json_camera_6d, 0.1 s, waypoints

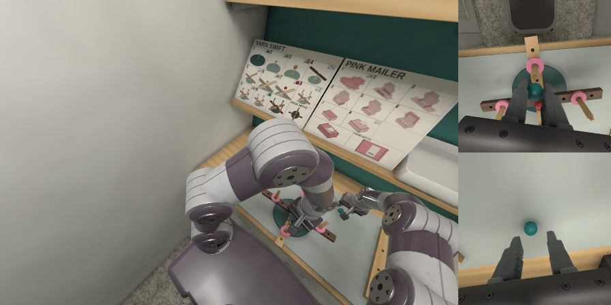R 571 272 757, 21 46 86, -73 -52 45, 38. L 251 269 585, 1 66 75, -53 -64 56, 24. Base. Camera 815, 0 -66 -75
{"right": {"position": [0.571, 0.272, 0.757], "rotation": [-0.656, 0.720, -0.226, -0.726, -0.520, 0.451], "gripper": 0.038}, "left": {"position": [0.251, 0.269, 0.585], "rotation": [-0.848, 0.403, -0.344, -0.529, -0.638, 0.559], "gripper": 0.024}, "base": [0.000, 0.000, 0.000]}

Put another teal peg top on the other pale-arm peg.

{"right": {"position": [0.576, 0.288, 0.776], "rotation": [-0.656, 0.720, -0.226, -0.726, -0.519, 0.451], "gripper": 0.038}, "left": {"position": [0.246, 0.283, 0.593], "rotation": [-0.844, 0.405, -0.351, -0.536, -0.637, 0.554], "gripper": 0.000}, "base": [0.000, 0.000, 0.000]}
